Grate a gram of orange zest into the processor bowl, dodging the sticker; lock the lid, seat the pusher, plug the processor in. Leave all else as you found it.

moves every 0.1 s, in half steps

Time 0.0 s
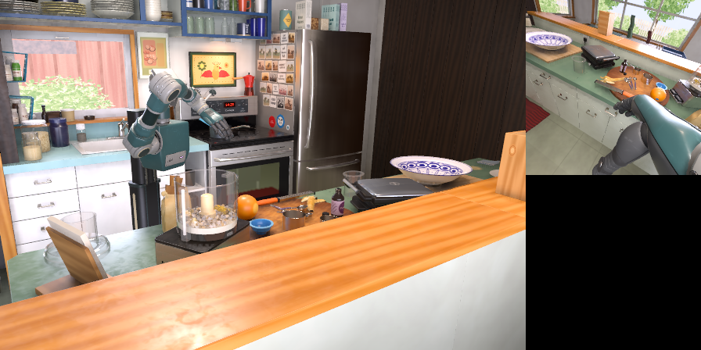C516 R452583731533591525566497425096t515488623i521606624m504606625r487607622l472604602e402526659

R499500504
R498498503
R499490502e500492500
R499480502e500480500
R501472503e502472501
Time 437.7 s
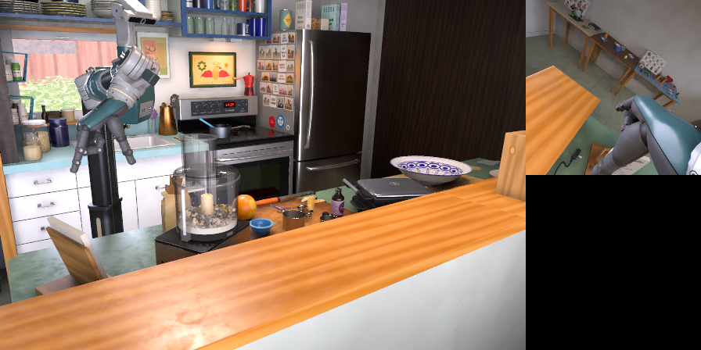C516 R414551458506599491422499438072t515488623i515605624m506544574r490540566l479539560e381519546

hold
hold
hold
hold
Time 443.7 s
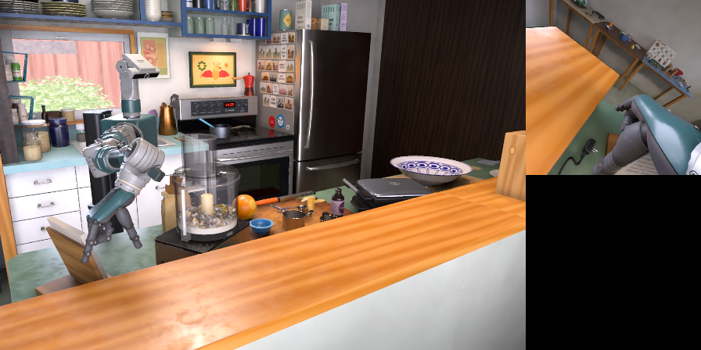C516 R414601458506599491422499438072t515488623i515605624m506544574r490540566l479539560e381568546

hold
hold
hold
hold
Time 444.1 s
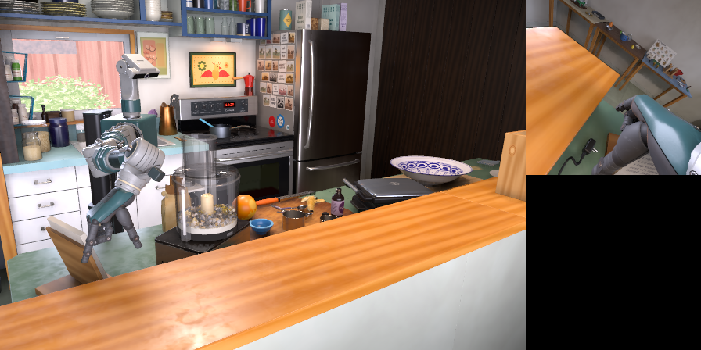C516 R414601458506599491422499438072t515488623i515605624m506544574r490540566l479539560e381568546

hold
hold
hold
hold
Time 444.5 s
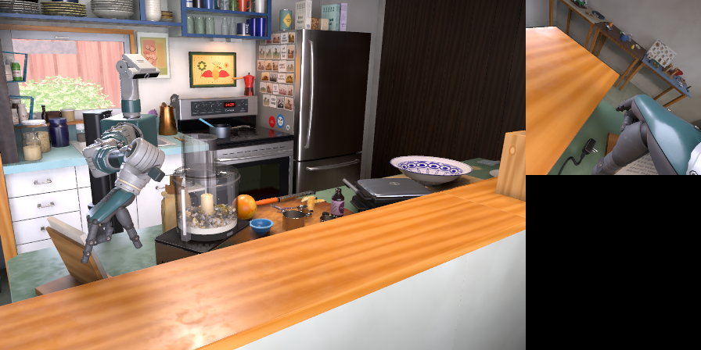C516 R414601458506599491422499438072t515488623i515605624m506544574r490540566l479539560e381568546

hold
hold
hold
hold
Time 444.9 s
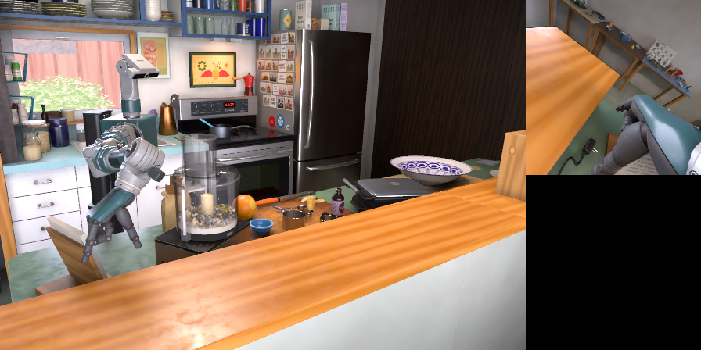C516 R414601458506599491422499438072t515488623i515605624m506544574r490540566l479539560e381568546

hold
hold
hold
hold
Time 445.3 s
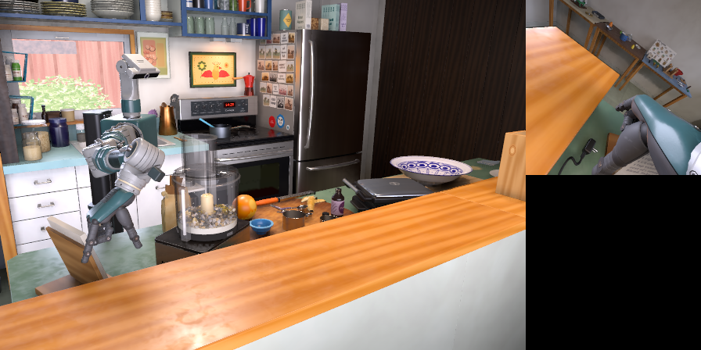C516 R414601458506599491422499438072t515488623i515605624m506544574r490540566l479539560e381568546

hold
hold
hold
hold
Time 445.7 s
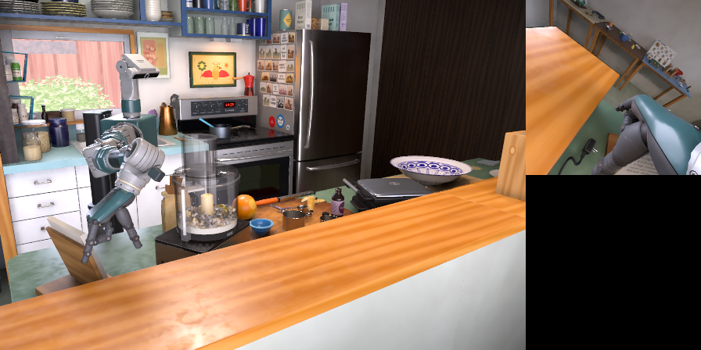C516 R414601458506599491422499438072t515488623i515605624m506544574r490540566l479539560e381568546

hold
hold
hold
hold
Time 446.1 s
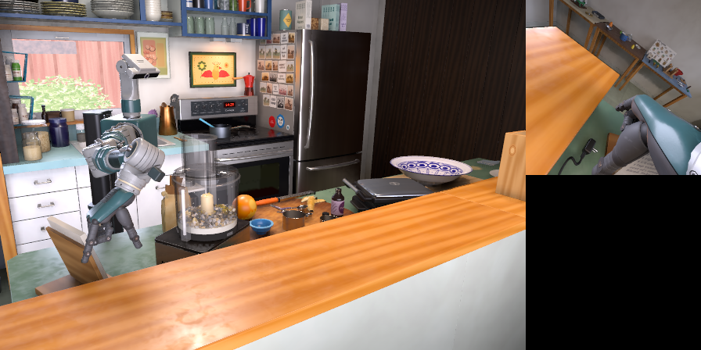C516 R414601458506599491422499438072t515488623i515605624m506544574r490540566l479539560e381568546

hold
hold
hold
hold
